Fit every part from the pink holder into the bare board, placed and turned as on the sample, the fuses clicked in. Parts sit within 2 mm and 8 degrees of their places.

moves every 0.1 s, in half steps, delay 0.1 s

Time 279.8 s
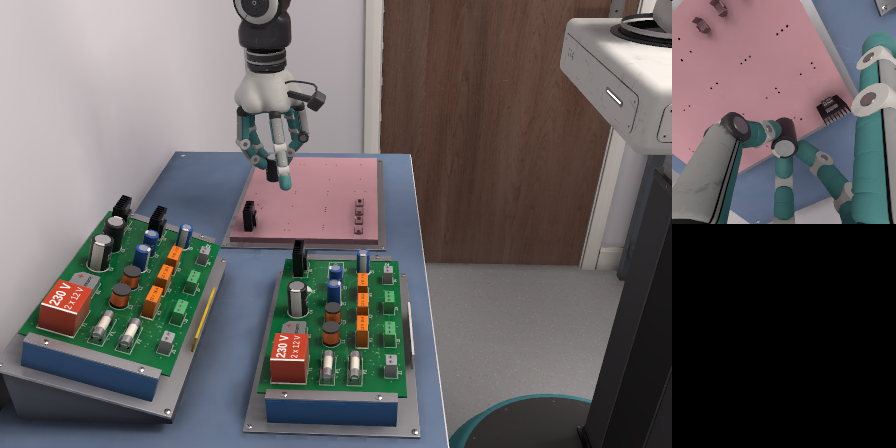C530 R474601474499600500400499503020t500482646i600468640m511515646r490514646l410470645e542462464

R524482396
R524482396497498499500
R524484398
R524484398t500512494m494490494r505492495
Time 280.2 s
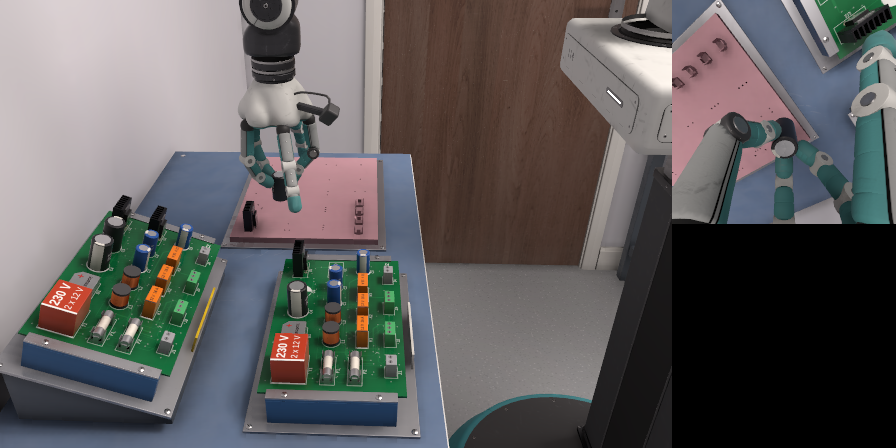C530 R478597451500600499400500503020t500482646i600468640m511515646r490514646l410471645e546458453

R524482398m494489494r506491495
R524482398498498501500
R524488398t500514492m493488493r506490494
R523496401
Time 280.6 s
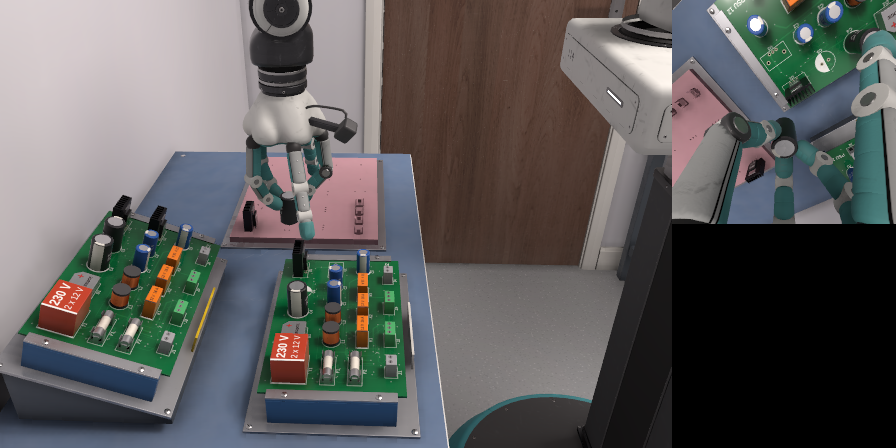C530 R483594431499600499400499502019t500482646i600468640m511514646r490514646l411471645e549455445

R519520413
R516546431
R509558462
R505554490
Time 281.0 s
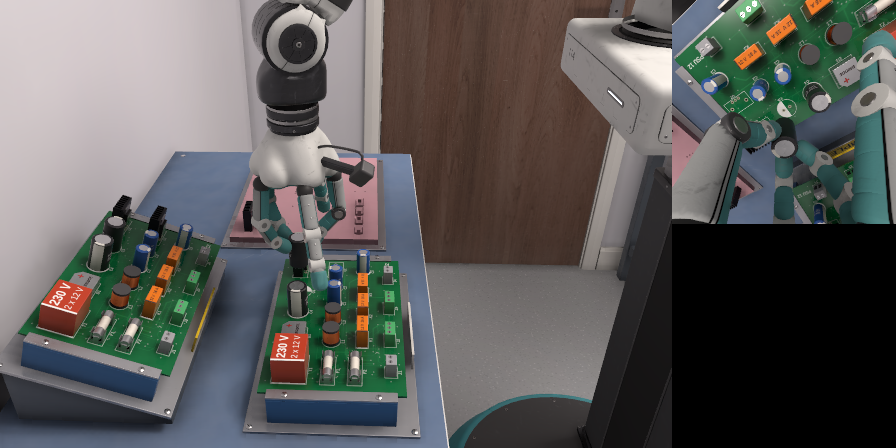C530 R486603412500600499400500502019t500482646i600468640m511514646r490514646l411471645e547460434

R503532503
hold
R503496501498498501500
hold
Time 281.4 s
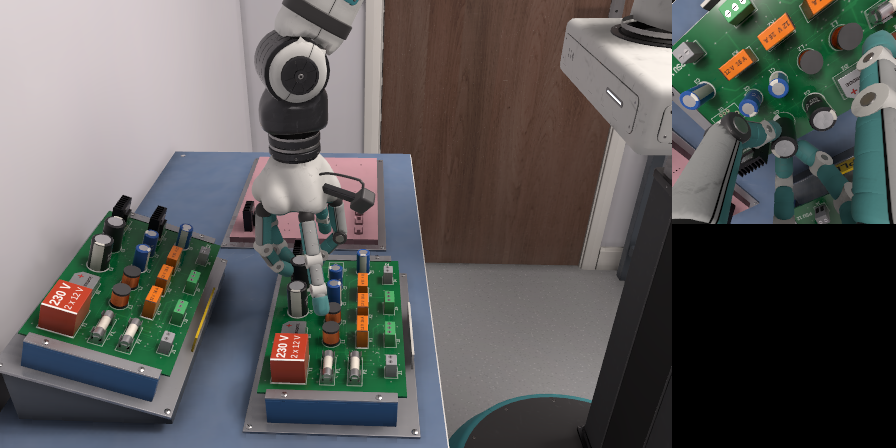C530 R487607412500600499400500501019t500482646i600468640m511514646r490514646l411471645e545462433

R501498502
hold
hold
R503498501500502500500
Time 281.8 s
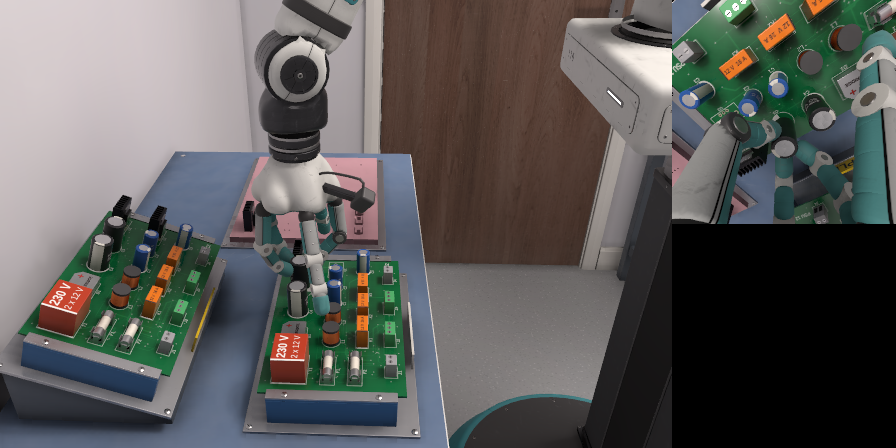C530 R486607412500600498400500501019t500482646i600468640m511514646r490514646l411471645e545463433

R503500503
R503502503
R503502501
R503502501
